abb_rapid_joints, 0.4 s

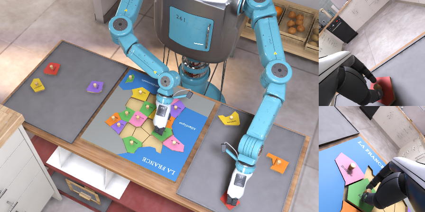R joints 84 -2 -97 71 41 -70 79, 565 78 45, -2 -1 -100, 100 9 -2, 2, tips 15 34 124, 16 57 125, 7 44 63. L joints 80 37 -82 41 71 -41 19, 700 417 40, 0 0 -100, -99 -17 0, 9, tips 15 -30 124, 15 -63 126, 7 -44 75. Torso joints 263. Base. Camera 1258 395 1281, -52 -25 -81, -45 90 1
T_ROB_R: MoveAbsJ [84.0,-2.2,-96.6,70.6,41.3,-69.9,79.3], vmax, fine, tool0;
T_ROB_R: g_MoveTo 1.8;
T_ROB_R: Set_thumb [15.4,34.0,124.5];
T_ROB_R: Set_index [15.8,57.4,125.4];
T_ROB_R: Set_middle [6.6,44.2,63.1];
T_ROB_L: MoveAbsJ [80.5,37.5,-81.6,41.0,70.7,-40.9,19.5], vmax, fine, tool0;
T_ROB_L: g_MoveTo 9.0;
T_ROB_L: Set_thumb [15.0,-29.6,124.1];
T_ROB_L: Set_index [15.3,-63.5,125.6];
T_ROB_L: Set_middle [6.5,-43.9,74.5];
Set_torso [263.4];
Set_base [0.0,0.0,0.0];

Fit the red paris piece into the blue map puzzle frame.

T_ROB_R: MoveAbsJ [81.7,-2.6,-94.3,69.6,39.0,-70.2,77.9], vmax, fine, tool0;
T_ROB_R: g_MoveTo 0.0;
T_ROB_R: Set_thumb [16.1,42.0,121.7];
T_ROB_R: Set_index [17.3,49.3,122.7];
T_ROB_R: Set_middle [6.6,44.2,63.0];
T_ROB_L: MoveAbsJ [79.8,36.3,-81.4,38.8,71.3,-40.0,18.1], vmax, fine, tool0;
T_ROB_L: g_MoveTo 0.0;
T_ROB_L: Set_thumb [15.0,-35.6,124.2];
T_ROB_L: Set_index [16.5,-54.1,125.8];
T_ROB_L: Set_middle [6.4,-43.4,74.2];
Set_torso [264.9];
